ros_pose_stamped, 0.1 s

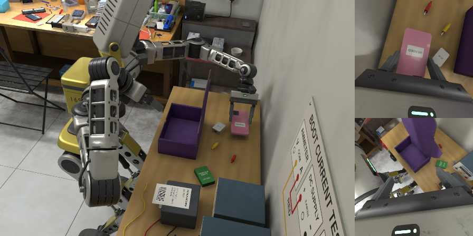R 223 -170 318, 31 56 -77, 88 -47 1, 110. L 542 143 52, 4 -54 -84, -100 -7 -1, 71. Base. Camera 458 -879 878, -14 75 -65, 97 22 5
right_pose: {position: {x: 0.2225, y: -0.1699, z: 0.3182}, orientation: {x: -0.804, y: -0.489, z: -0.293, w: 0.169}}
right_gripper: {position: 0.1100}
left_pose: {position: {x: 0.5425, y: 0.1425, z: 0.0524}, orientation: {x: 0.702, y: -0.653, z: 0.209, w: 0.190}}
left_gripper: {position: 0.0711}
base: {forward: 0.0000, left: 0.0000, turn_left: 0.000}

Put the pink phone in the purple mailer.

right_pose: {position: {x: 0.2223, y: -0.1697, z: 0.3182}, orientation: {x: -0.804, y: -0.489, z: -0.293, w: 0.169}}
left_pose: {position: {x: 0.5157, y: 0.1853, z: 0.0632}, orientation: {x: 0.702, y: -0.654, z: 0.208, w: 0.192}}
left_gripper: {position: 0.0546}
